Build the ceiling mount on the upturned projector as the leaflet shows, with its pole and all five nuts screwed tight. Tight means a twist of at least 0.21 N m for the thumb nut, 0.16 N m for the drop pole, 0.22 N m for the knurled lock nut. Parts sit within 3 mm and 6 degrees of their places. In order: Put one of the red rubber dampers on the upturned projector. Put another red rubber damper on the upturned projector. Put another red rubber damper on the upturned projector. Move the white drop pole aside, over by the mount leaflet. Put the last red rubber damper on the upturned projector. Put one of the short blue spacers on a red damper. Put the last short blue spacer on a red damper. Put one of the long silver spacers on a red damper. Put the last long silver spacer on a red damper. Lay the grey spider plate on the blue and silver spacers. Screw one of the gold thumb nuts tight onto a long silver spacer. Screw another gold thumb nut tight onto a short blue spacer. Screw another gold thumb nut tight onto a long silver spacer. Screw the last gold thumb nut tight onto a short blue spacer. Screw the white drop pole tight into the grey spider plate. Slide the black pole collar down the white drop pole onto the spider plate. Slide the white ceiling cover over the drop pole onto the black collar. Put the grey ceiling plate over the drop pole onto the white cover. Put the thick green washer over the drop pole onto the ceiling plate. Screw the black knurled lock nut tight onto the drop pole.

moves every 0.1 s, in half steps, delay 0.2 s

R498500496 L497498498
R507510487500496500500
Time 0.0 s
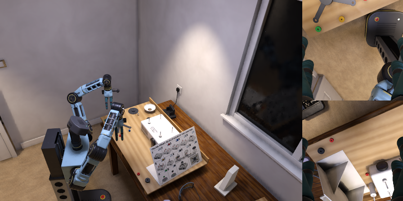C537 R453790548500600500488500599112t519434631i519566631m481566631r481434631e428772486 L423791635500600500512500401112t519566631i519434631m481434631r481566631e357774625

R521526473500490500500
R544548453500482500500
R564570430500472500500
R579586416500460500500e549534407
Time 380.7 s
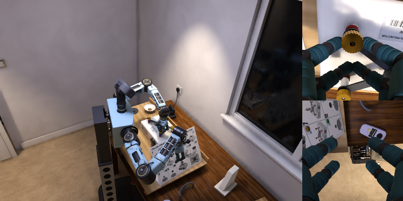C537 R549796499500600500546500411038t519473631i519528631m481527631r481473631e500772450 L533839605500600501439499579021t519518631i519481631m481494626r481506627e498771672

L481500511498378499500t500508500i500493500m500489502r500513502
L476498511498362499500t500508500i500493500m500486503r500515503
L474498507500358500500t500503500i500497500m500487503r500514503
L474498502500356500500m500490502r500509502e494494506
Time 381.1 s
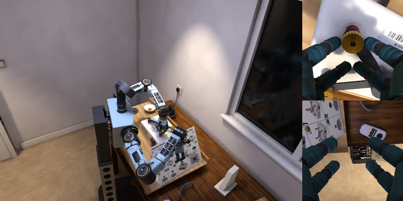C537 R550796499500600500546500411038t519473631i519528631m481527631r481473631e500772450 L532839606500600500414499551031t519524631i519477631m481489627r481511627e497771673

L474498495500354500500r500506501
L477498492500354500500m500496501r500503501
L479498488500354500500r500502501
L481498485500354500500
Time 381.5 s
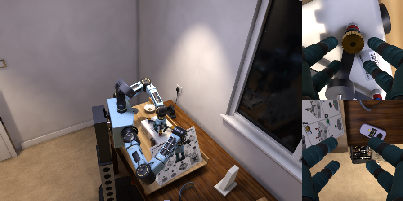C537 R549796499500600500546500411038t519473631i519528631m481527631r481473631e501772450 L528839606500600500404500473037t519527631i519473631m481476630r481524630e496771675

L485498483500354500500
L487498480500354500500
L493500478500356500500e513498487
L497500479500356500500e515494481
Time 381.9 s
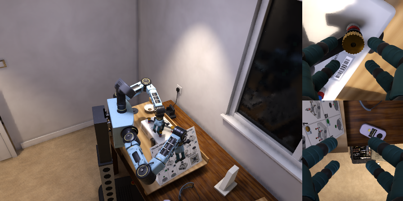C537 R549796499500600500546500411038t519473631i519528631m481527631r481473631e501773450 L525839604500600500454500411037t519527631i519473631m481474631r481526631e496771674

L503500478500354500500e516494479
L508500481500354500500e515502481
L512498482498354499500
L514498486501354498500
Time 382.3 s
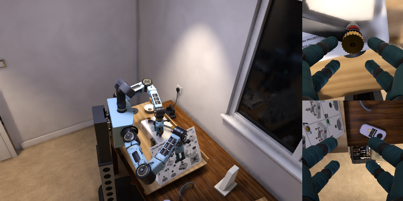C537 R549796499500600500546500411038t519473631i519528631m481527631r481473631e500772450 L525839600499600500532501405037t519527631i519473631m481474631r481526631e499771671

L517500489501354498500
L519498493500356500500
L520500499500356500500
L521500504500356500500e504500493
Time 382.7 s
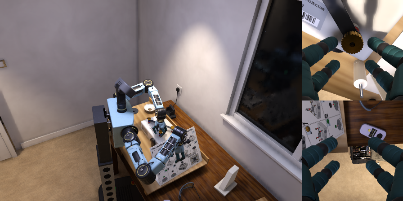C537 R549796500500600500546500411038t519473631i519528631m481527631r481473631e500772450 L528839598500600500591501459037t519527631i519473631m481474631r481526631e501771668

L521500509501354498500e502494497
L518498512501354498500
L515498517499354497500
L511498519498354499500
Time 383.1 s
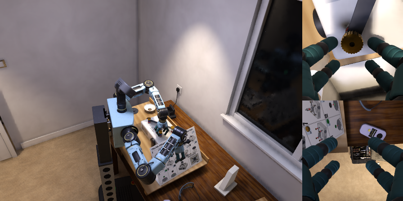C537 R549796499500600500546500411038t519473631i519528631m481527631r481473631e500772450 L531839598499600500592501538037t519527631i519473631m481474631r481526631e502772667

L506500523498354499500
L503500524500362500500
L501500517500400500500
hold
